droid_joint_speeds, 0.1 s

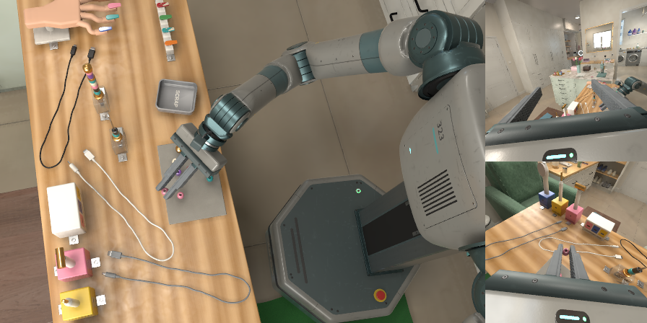R joints 23 25 -29 118 -148 73 7, 642 -101 942, 61 44 -66, 58 -81 0, 17. L joints 29 51 -1 115 -80 52 -25, 633 275 1283, 60 -80 -7, -80 -60 0, 128. Torso joints 795. Base. Camera 602 218 2115, -12 -30 -95, -99 13 9

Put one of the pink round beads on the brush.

[0.27, 0.14, 0.21, -0.05, 0.21, 0.19, 0.07, 1.00, 0.00, 0.00, 0.00, 0.00, 0.00, 0.00, 0.00, 0.00, 0.000, 0.000, 0.000, 0.00]
